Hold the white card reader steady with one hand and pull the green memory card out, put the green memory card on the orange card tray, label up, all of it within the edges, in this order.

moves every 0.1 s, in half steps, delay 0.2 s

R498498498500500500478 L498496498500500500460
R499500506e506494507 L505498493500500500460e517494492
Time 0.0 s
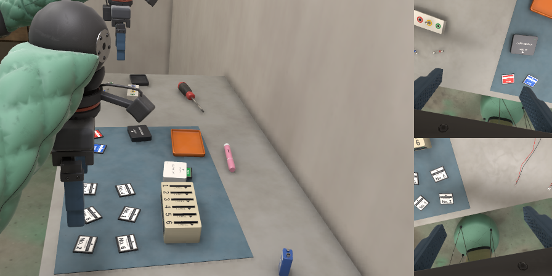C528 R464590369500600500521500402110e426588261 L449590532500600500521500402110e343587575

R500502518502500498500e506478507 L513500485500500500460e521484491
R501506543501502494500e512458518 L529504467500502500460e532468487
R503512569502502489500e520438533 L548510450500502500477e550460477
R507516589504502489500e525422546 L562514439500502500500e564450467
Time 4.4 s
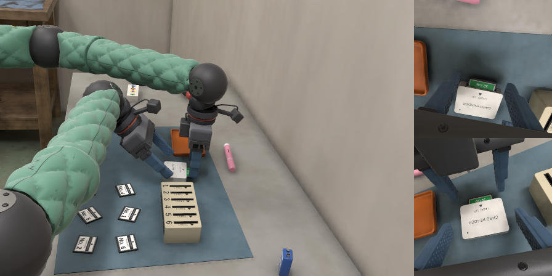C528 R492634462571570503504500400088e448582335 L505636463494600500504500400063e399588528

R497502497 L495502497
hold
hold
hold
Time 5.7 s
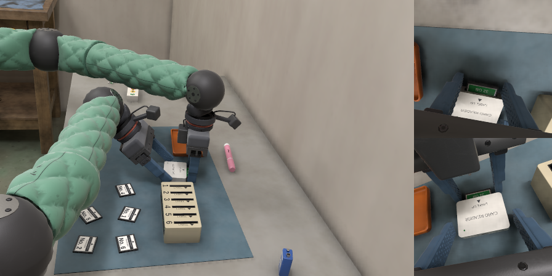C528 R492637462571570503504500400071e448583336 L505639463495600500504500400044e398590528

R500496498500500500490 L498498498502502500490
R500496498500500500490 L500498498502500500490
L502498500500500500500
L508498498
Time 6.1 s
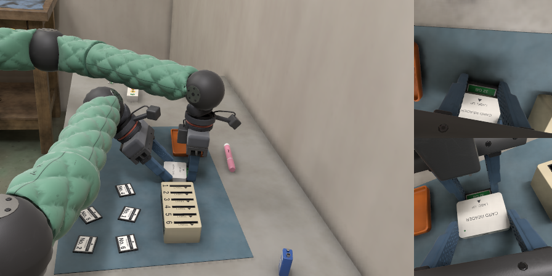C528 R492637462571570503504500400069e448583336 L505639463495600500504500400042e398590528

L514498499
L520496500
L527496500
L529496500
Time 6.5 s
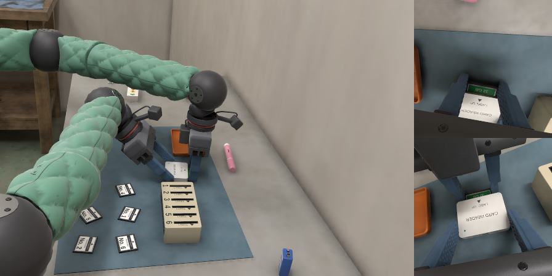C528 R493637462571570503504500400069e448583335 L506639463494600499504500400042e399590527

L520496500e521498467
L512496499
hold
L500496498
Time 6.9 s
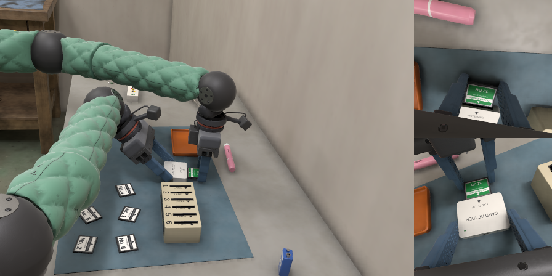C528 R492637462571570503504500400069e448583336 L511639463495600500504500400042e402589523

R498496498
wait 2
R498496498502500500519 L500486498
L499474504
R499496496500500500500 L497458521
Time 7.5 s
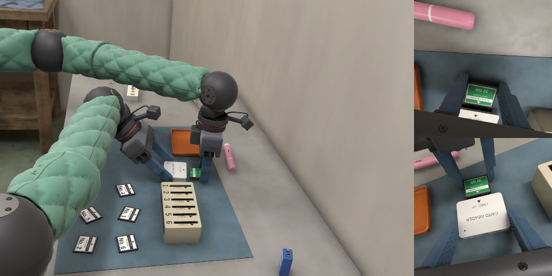C528 R492637462571570503504500400069e448583336 L512639463495600500504500400042e402589523

R499494496 L493450543502498498500
R495486497 L487454562502496498500
R489474498 L484468573500496498500e482492529
R481454498 L481482582500496498500e477498534
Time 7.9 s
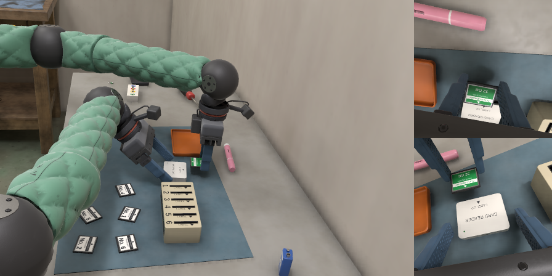C528 R492637462571571503504500400088e448583335 L512634467495600500504500400042e401586525

R473436498 L482490584502496498500e473500535
R465424498 L481500582502496498500
R462420496 L481504578499496496500
R462432496 L482512566499496496500
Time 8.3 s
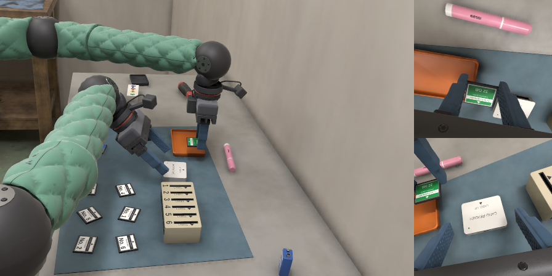C528 R490631462571570503504500400088e448579335 L509628482497600500507500400042e394584535

R467442497 L486518554502496498500
R475460497 L492520530
R485476495e500504508 L495516515502498500500
R493488495e501512506 L498508502e510506490
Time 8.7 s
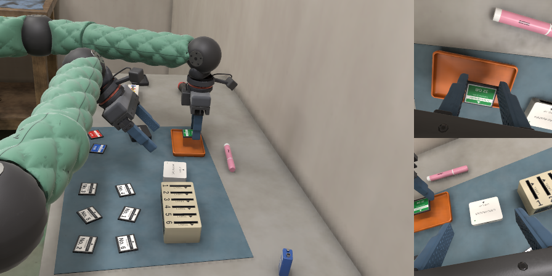C528 R482615462571570503504500400088e447571334 L505631499500600500510500400042e387586543

hold
R498494498 L497494497500500498500
hold
L498496498
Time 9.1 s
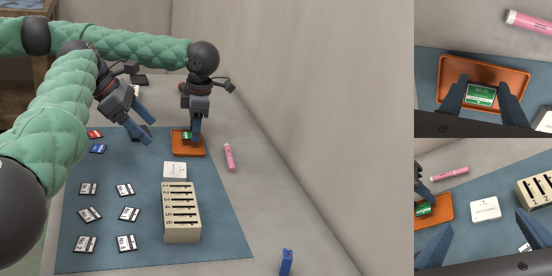C528 R480612462571571503504500400088e447570334 L505634502500600501511501401042e386586544

R498496498
L499502496
L497510497
L497516497
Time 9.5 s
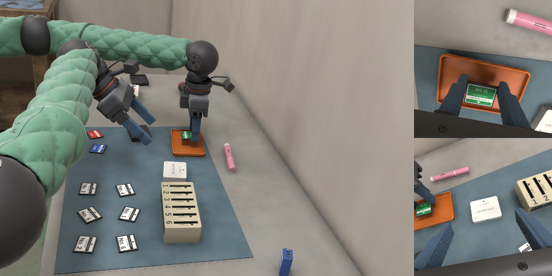C528 R480612462571570503504500400088e447570334 L505634502501600500511500401042e385586545

L498518498498500500500
L499514496
L498508498
L497502497
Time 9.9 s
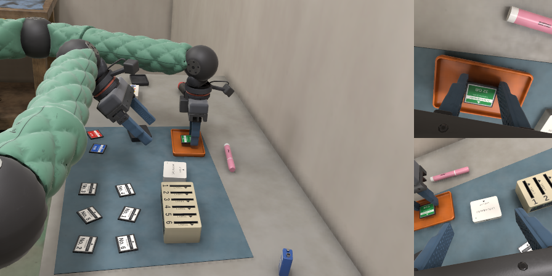C528 R480612462571570503504500400088e447570334 L505637501500600500511500401042e385588545

hold
hold
hold
L500496498502500500526
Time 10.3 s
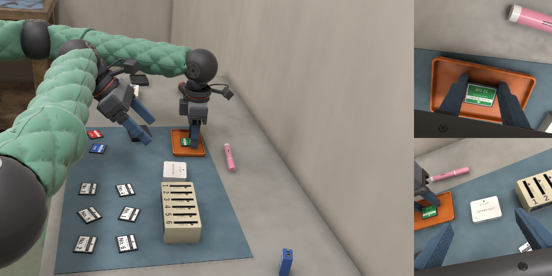C528 R480612462571570503504500400088e447570334 L505639501500600499511499401042e385589545

hold
hold
hold
hold
hold
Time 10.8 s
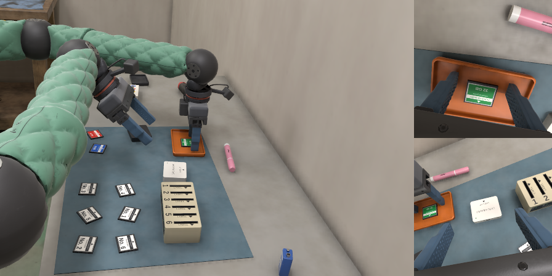C528 R480612462571570503504500400088e447570334 L505639501500600500511500401068e385589545

L498488498
L498476498
L498450498
L497424497
L499404496e520460481
L499398496e520458481
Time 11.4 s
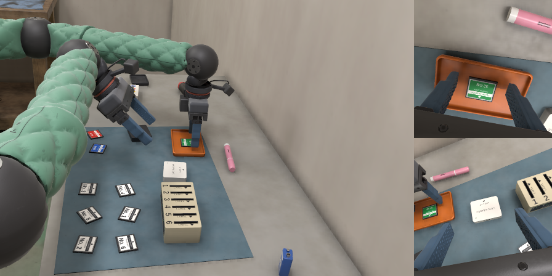C528 R480612462571571503504500400088e447570334 L505635501501600500511500401068e385587545

L498410498e520468479
L498438498e518480482
L500462498
hold
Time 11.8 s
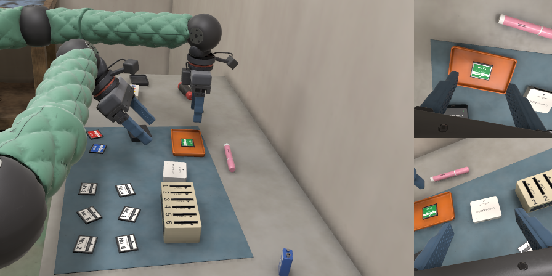C528 R480612462571570503504500400088e447570334 L505616501501600500511500401068e386578544

hold
hold
hold
hold
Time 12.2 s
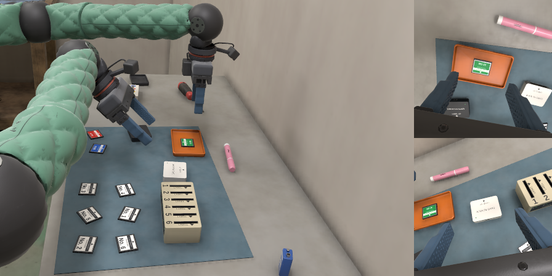C528 R480612462571570503504500400088e447570334 L505612501501600500511500401068e386576544

hold
hold
hold
hold
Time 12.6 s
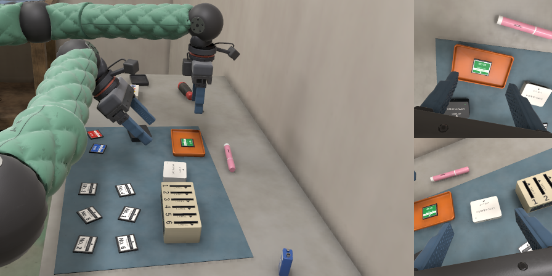C528 R480612462571570503504500400088e447569334 L505611501501600500511500401068e386576544

hold
hold
hold
hold
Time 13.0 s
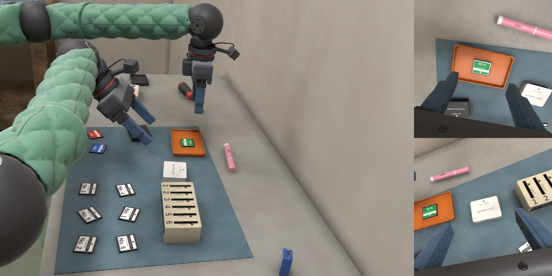C528 R480612462571570503504500400088e447569334 L505611501501600500511500401068e386576544

done
